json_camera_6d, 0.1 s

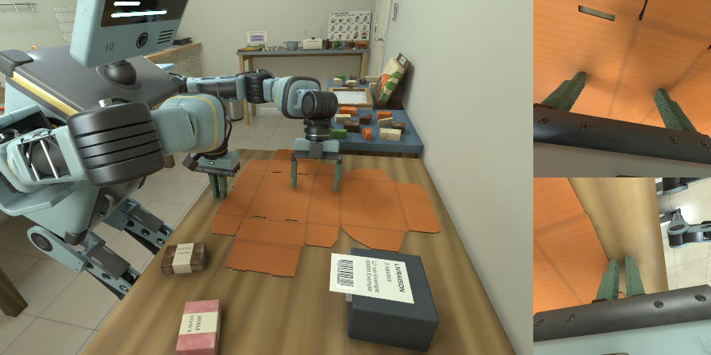R -124 43 775, 3 85 52, -95 -14 27, 11. L 130 19 781, -2 97 22, 97 7 -21, 100. Base. Camera 438, -5 -86 -51
{"right": {"position": [-0.124, 0.043, 0.775], "rotation": [-0.302, 0.507, -0.808, -0.953, -0.138, 0.270], "gripper": 0.011}, "left": {"position": [0.130, 0.019, 0.781], "rotation": [0.223, -0.215, 0.951, 0.975, 0.068, -0.213], "gripper": 0.100}, "base": [0.000, 0.000, 0.000]}

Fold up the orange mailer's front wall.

{"right": {"position": [-0.122, 0.041, 0.772], "rotation": [-0.294, 0.583, -0.757, -0.953, -0.120, 0.278], "gripper": 0.012}, "left": {"position": [0.130, 0.027, 0.786], "rotation": [0.223, -0.220, 0.950, 0.975, 0.068, -0.213], "gripper": 0.100}, "base": [0.000, 0.000, 0.000]}
